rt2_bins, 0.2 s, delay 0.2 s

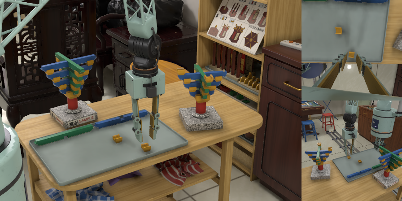R 668 292 78, 0 0 -100, 99 -12 0, 39. Base. Camera -79 -1015 923, 46 78 -43, 86 -51 -1

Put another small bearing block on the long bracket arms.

0 128 128 128 128 128 128 198 128 128 128
